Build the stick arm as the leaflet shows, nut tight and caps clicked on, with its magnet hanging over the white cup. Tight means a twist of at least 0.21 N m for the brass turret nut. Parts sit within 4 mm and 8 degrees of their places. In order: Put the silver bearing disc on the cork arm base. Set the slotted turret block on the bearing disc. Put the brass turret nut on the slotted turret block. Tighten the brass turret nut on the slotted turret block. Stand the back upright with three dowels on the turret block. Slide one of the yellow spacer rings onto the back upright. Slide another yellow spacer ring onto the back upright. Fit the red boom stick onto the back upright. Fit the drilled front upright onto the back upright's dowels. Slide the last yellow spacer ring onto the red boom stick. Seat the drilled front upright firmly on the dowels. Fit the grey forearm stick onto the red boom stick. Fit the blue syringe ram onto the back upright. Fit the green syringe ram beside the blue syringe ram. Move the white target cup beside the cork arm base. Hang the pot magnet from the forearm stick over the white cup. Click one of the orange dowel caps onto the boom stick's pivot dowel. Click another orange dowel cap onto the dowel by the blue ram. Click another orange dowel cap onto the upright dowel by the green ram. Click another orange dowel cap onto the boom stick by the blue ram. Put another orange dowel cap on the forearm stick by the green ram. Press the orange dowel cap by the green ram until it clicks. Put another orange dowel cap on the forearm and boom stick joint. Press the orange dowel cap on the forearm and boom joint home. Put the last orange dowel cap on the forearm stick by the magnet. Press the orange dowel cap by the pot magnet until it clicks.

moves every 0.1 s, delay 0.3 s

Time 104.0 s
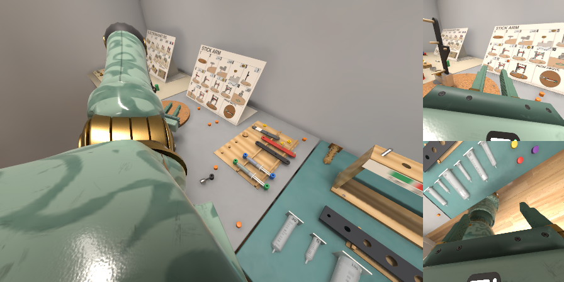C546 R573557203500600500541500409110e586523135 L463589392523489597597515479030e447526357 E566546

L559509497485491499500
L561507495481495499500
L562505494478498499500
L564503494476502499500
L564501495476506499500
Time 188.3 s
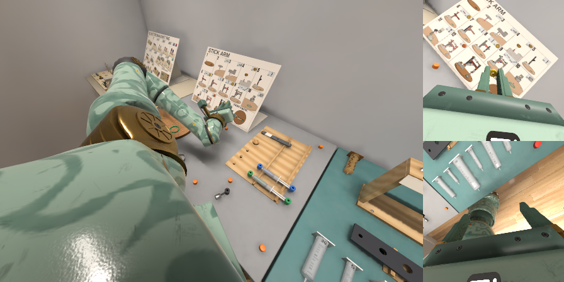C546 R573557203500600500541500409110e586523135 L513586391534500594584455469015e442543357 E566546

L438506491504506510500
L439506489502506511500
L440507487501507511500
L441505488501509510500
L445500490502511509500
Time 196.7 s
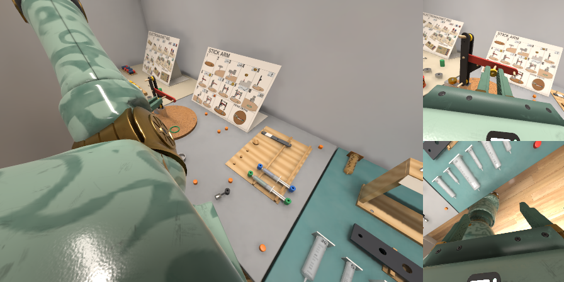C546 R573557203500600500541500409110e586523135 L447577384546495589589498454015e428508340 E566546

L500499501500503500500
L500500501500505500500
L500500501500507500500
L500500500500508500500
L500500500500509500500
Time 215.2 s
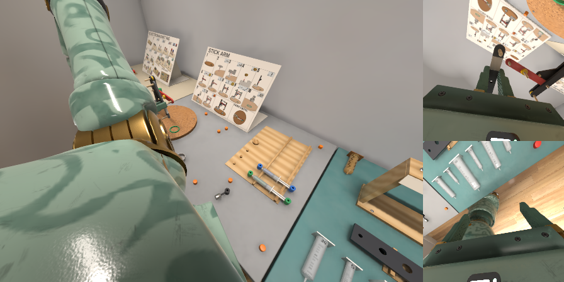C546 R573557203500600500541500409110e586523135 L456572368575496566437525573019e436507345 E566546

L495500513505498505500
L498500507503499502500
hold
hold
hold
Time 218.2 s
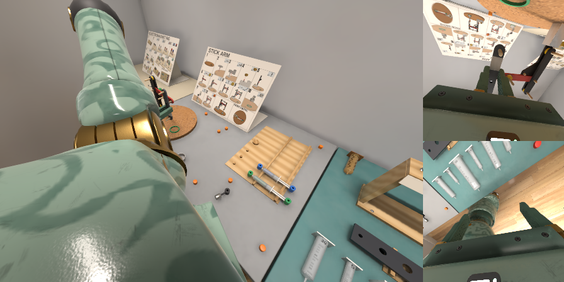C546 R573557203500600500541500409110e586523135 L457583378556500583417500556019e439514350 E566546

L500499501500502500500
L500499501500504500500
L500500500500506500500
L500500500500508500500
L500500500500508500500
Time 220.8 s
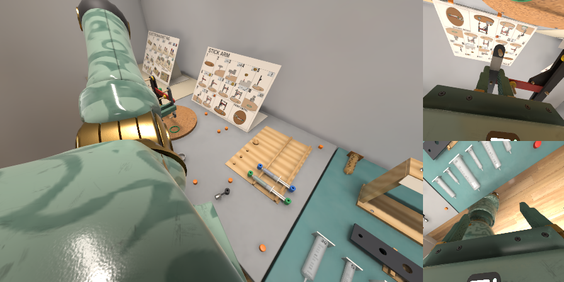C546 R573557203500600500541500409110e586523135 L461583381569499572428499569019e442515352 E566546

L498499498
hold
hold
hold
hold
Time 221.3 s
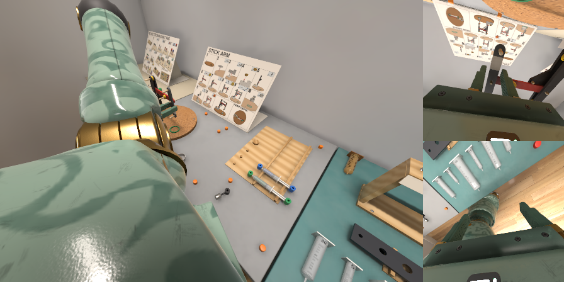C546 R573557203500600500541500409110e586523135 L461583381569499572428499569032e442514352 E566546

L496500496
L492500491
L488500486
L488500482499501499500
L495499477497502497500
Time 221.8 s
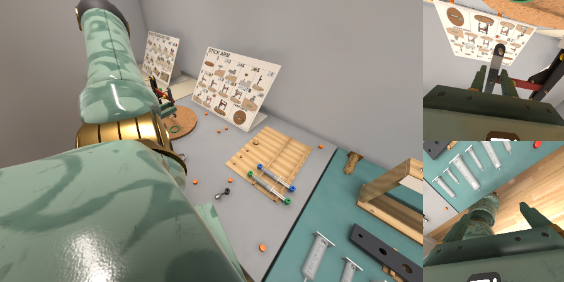C546 R573557203500600500541500409110e586523135 L460583380569499572428499569032e441515351 E566546

L505497473495503495500
L515492474496504492500
L522486479499505488500e491498494
L529476489505505483500e485496490
L534467499510504479500e483499489
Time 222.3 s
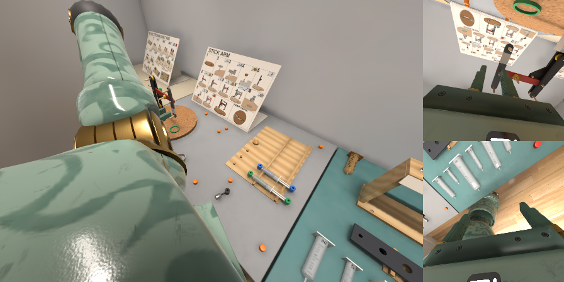C546 R573557203500600500541500409110e586523135 L458582368571499570430507571032e438516350 E566546

L538463511514500475500e479508490
L539463519514495471500e478521494
L539467527509489470500e485534501
L539475533502485471500
L537488539493481475500
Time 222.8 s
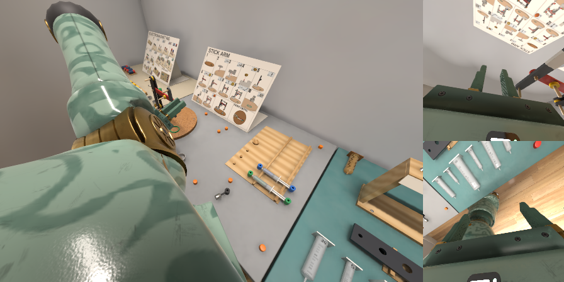C546 R573557203500600500541500409110e586523135 L476567367567462564438520576032e430516346 E566546

L535501543483480480500
L534510540475482485500
L533515532471485488500
L533518523468489491500
L533519514465492492500
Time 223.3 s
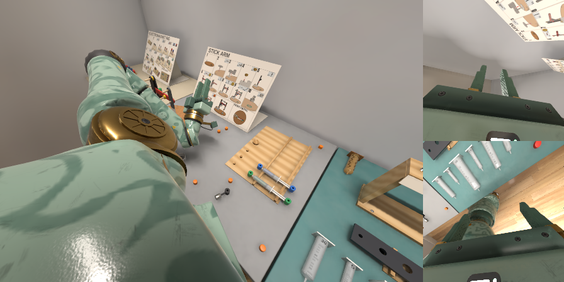C546 R573557203500600500541500409110e586523135 L496560387520449583434556550032e431538351 E566546

L533518504464496492500
L533517495465499493500
L532516485465501493500
L532514476465503493500
L534514465466506494500
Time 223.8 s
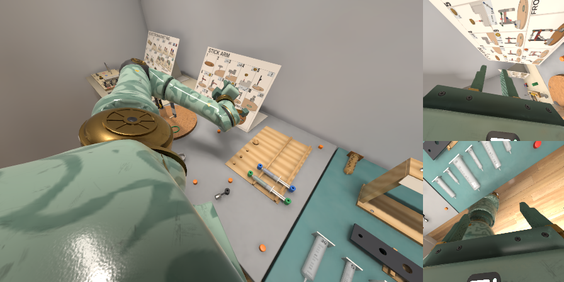C546 R573557203500600500541500409110e586523135 L514569396501506600441581496032e445545358 E566546

L535515456466508495500
L535517448467509497500
L534519442469509499500
L531522439470508502500e533498504
L527524439472507504500
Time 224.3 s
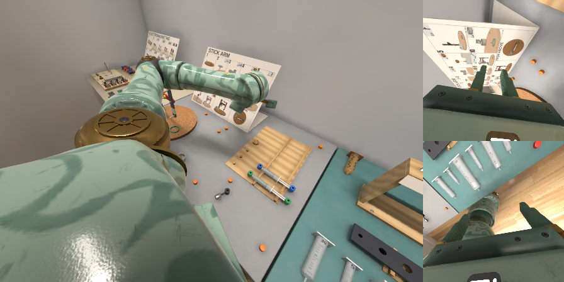C546 R573557203500600500541500409110e586523135 L532577378513563576446569452032e456544362 E566546

L524525438474506505500
L520526438476505507500
L516526440478504508500
L513526444480503508500
L508523453484501508500
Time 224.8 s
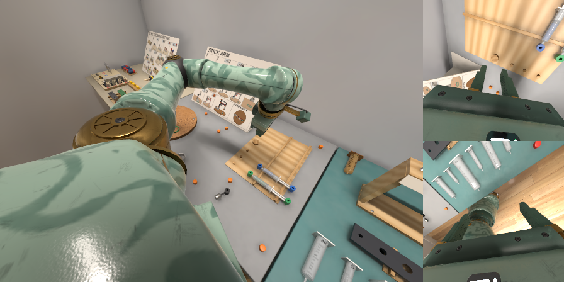C546 R573557203500600500541500409110e586523135 L547590345516593533435535432032e474544363 E566546

L504519463488500508500
L501514475492500506500
L500509485495500503500
L499505493497500501500
hold
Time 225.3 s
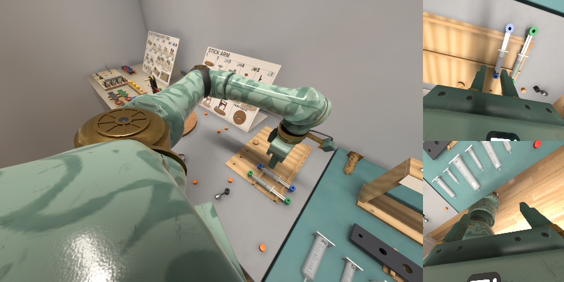C546 R573557203500600500541500409110e586523135 L553601320502600503430503429032e492550360 E566546

hold
hold
hold
L500499500
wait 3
L499508500501499500500
L499517499502499500500
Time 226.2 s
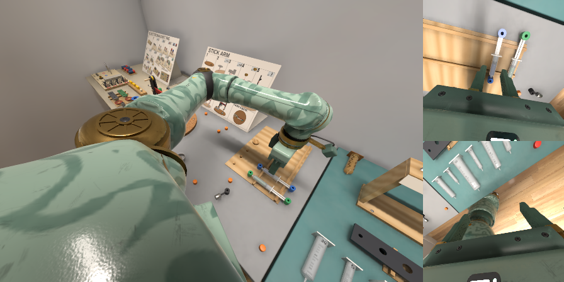C546 R573557203500600500541500409110e586523135 L553603317500600500430500429032e494551359 E566546

L499518499
L499514500
L499510500
L499507500
L499506499
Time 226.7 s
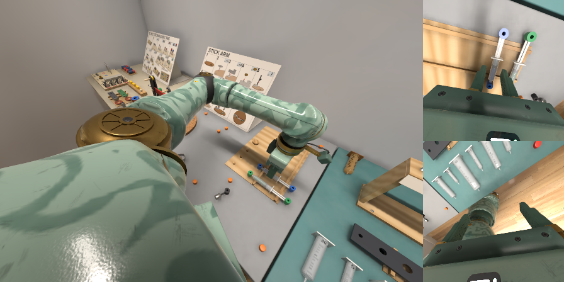C546 R573557203500600500541500409110e585523135 L553610317500600501431501428032e494554359 E566546

L500504500
hold
hold
L499500499500500500468
hold
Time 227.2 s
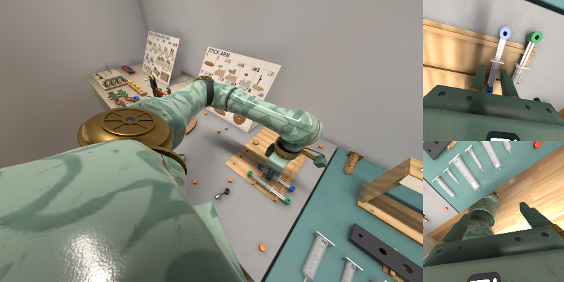C546 R573557203500600500541500409110e586523135 L553613317500600501431501428032e494557358 E566546

hold
L500499500
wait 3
L499495500
L499490500
L499486501
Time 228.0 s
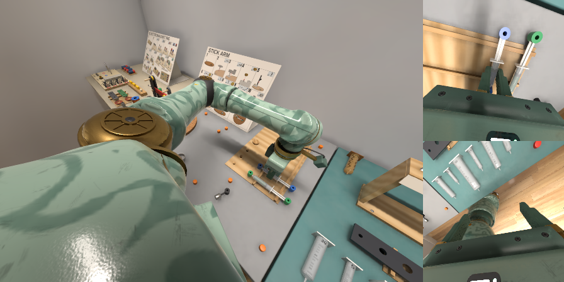C546 R573557203500600500541500409110e586523135 L553613317500600501431501428013e494557358 E566546

L499483505500499500500
L496478515502494498500
L491476526503489495500
L484472538505485493500
L477468546506481493500
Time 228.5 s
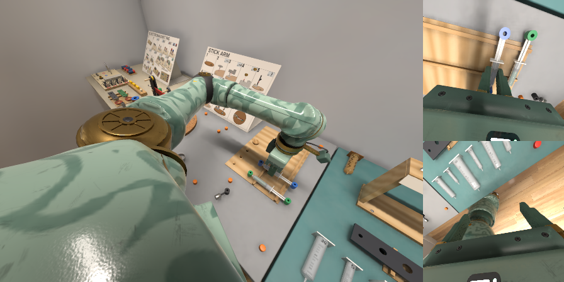C546 R573557203500600500541500409110e586523135 L552608318500600501431501428013e494554359 E566546

L472467548507479493500
L468468548508478493500
L465468548509478493500
L462469547509477493500
L459470545510476493500
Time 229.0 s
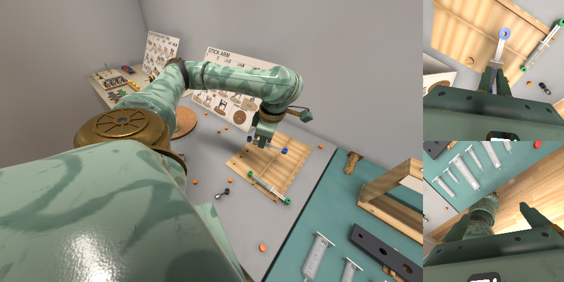C546 R573557203500600500541500409110e586523135 L543592338511599512457516411013e472545363 E566546

L456471543511475493500
L454470542512474494500
L453470541513473494500
L451469539515473494500e468502484
L449468537516472494500
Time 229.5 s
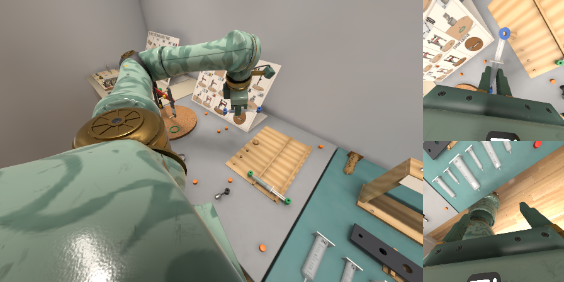C546 R573557203500600500541500409110e586523135 L522576363515593535502535406013e444540358 E566546

L448468534517471495500
L448468531518470496500
L448469527520471496500
L447471523521471497500e479484482
L446474518521471498500e479471478
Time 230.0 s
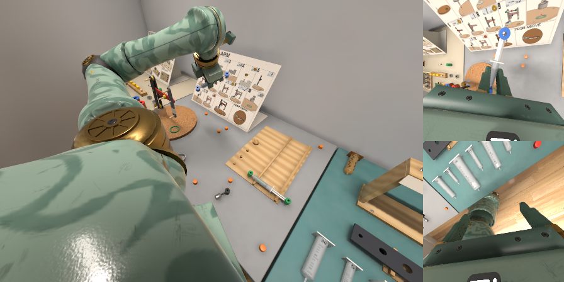C546 R573557203500600500541500409110e586523135 L495559383500578562550554432013e427540349 E566546

L445478514521472500500e482462475
L444481510522472502500e486461475
L443484506523474504500e492458474
L444484502525476508500e496462478
L444484498526479510500e499470482
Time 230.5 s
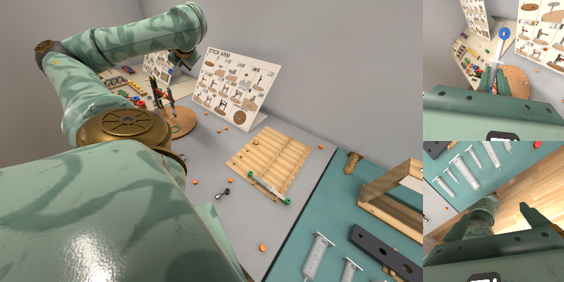C546 R573557203500600500541500409110e586523135 L466545395465552578575565490013e416529338 E566546

L444485496527483513500e499477483
L445487493527487516500e500481485
L452496491525495520500
L460507491521504523500e498495493
L473522492513514523500e503495501
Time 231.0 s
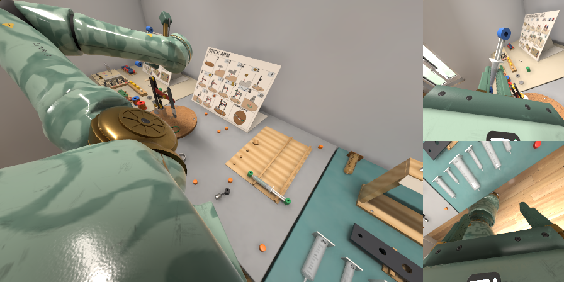C546 R573557203500600500541500409110e586523135 L435536396429508570558564551013e413511326 E566546

L486534494505522522500e511494511
L496540495498528518500
L502543496493531513500
L504543496489531510500
L505542495486530508500
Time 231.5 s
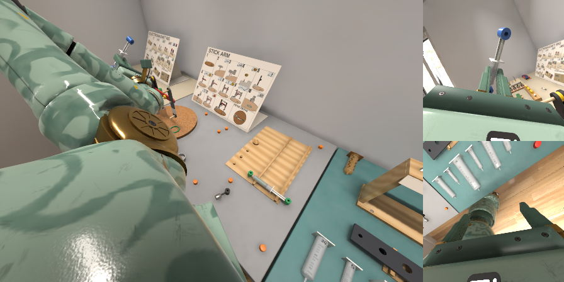C546 R573557203500600500541500409110e586523135 L418543391447459574543563565013e415507325 E566546

L507541494484530506500
L508540493482530504500
L510539494482529502500
L513538495482529501500
L517536498484528498500
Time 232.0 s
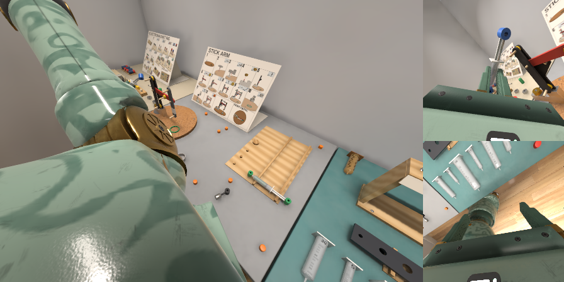C546 R573557203500600500541500409110e586523135 L420566389506471596556581520013e424510338 E566546

L521532501486526495500
L523526504489522494500
L522519505493517494500
L517511505496511495500
L511505504498507497500
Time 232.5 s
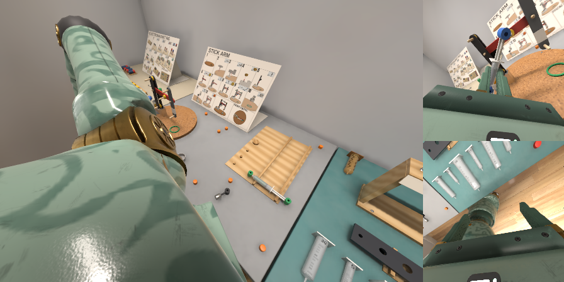C546 R573557203500600500541500409110e586523135 L428586387556498583553577465013e430523348 E566546

L506502502
L502500500500501499500
hold
L499500500
hold
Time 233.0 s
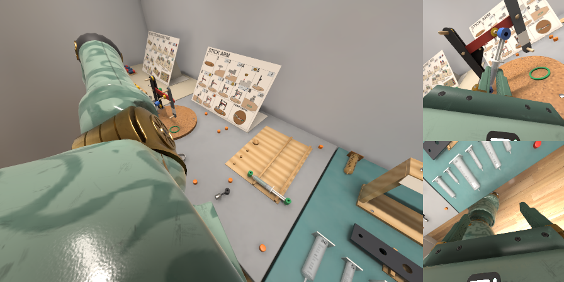C546 R573557203500600500541500409110e586523135 L437593390572500570550570449013e431529351 E566546

hold
hold
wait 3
L500499500498502502500
L499499500496505504500
L499499500494509506500e508496504
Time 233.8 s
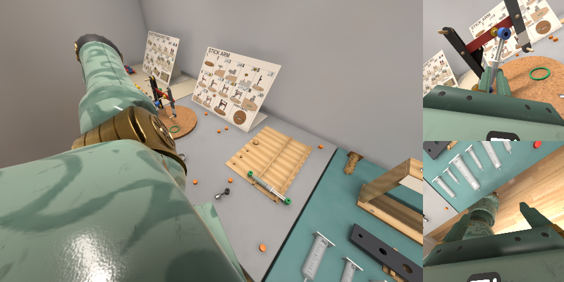C546 R573557203500600500541500409110e586523135 L437593390572499569550570449013e431530351 E566546

L499499500493511507500
L499499499493511507500
L499498499494510506500
L499499500496507505500
L499499500498505503500
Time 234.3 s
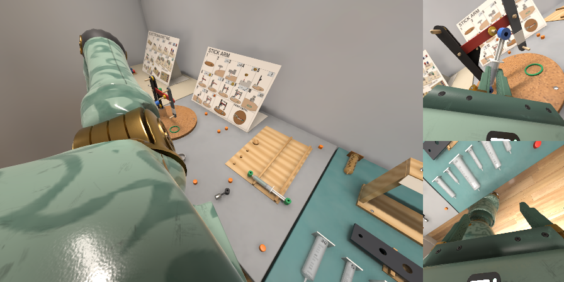C546 R573557203500600500541500409110e586523135 L436592390581513558535569436013e434527352 E566546

hold
hold
hold
hold
hold
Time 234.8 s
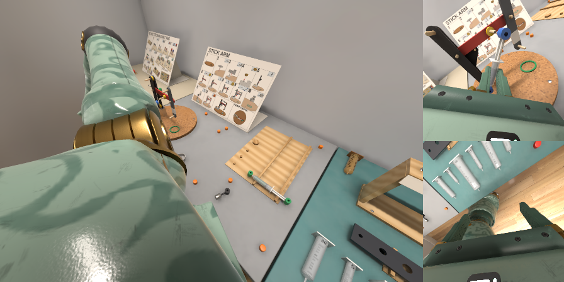C546 R573557203500600500541500409110e586523135 L436592390585521549524567430013e435526352 E566546

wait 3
L498498500500494501500
L497496500500489501500
L496495500500487501500
L496496500500488501500
L498497500500492500500
L499499500
hold
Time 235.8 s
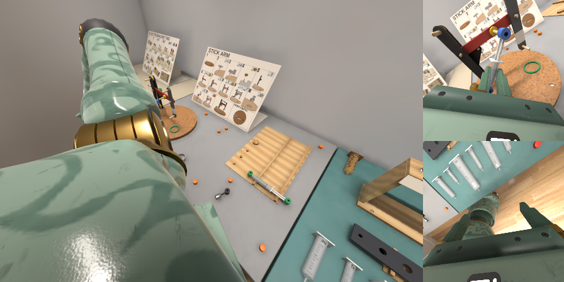C546 R573557203500600500541500409110e586523135 L435591390577522560532567433013e437522352 E566546

hold
hold
L501500501
L503500503
L503499503
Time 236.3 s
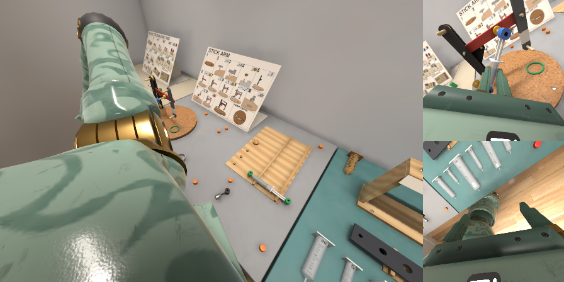C546 R573557203500600500541500409110e586523135 L435590390573522565537567436013e438521352 E566546

L501499502
L500499501
L500499501501501500500
L500499502501502500500
L501500502500503500500
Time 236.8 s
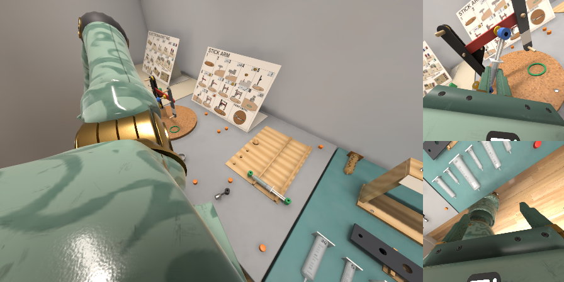C546 R573557203500600500541500409110e586523135 L436590391573522565537567436013e438520352 E566546

L501500502499504500500
L501500502500504500500
L501500502500503500500
L501499502500503500500
L501499501
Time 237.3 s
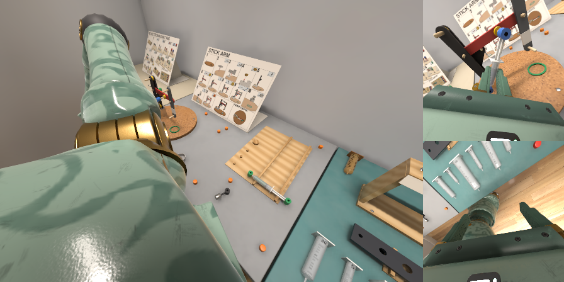C546 R573557203500600500541500409110e586523135 L436590392576522561533567434013e438521352 E566546

hold
hold
hold
hold
hold
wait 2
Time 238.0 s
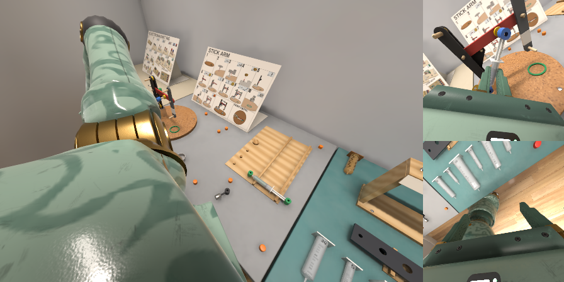C546 R573557203500600500541500409110e586523135 L437590393578522558531567433013e438522352 E566546

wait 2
L500500501
L501500501499502500500
L501500501499504500500
L502499502500504500500
L502499503501504500500
L503500504500503500500
L504500503
L504499503
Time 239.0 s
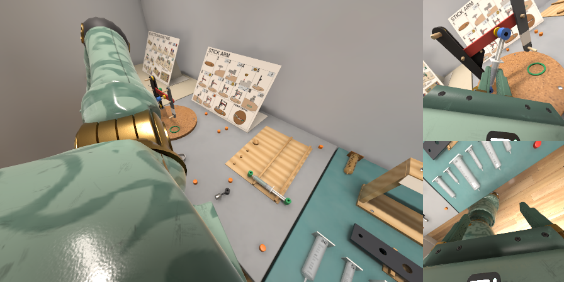C546 R573557203500600500541500409110e586523135 L437590394581522554527567431013e438523353 E566546

L503499504
L503499504
L504500504
L504500504
L503499504
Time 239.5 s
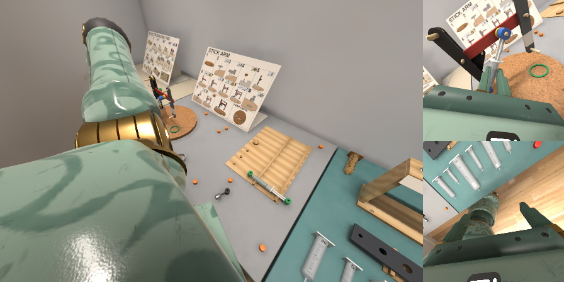C546 R573557203500600500541500409110e586523135 L439590396582522552526567430013e438523353 E566546

L502499502
L501500501
hold
hold
L500500500500502500500
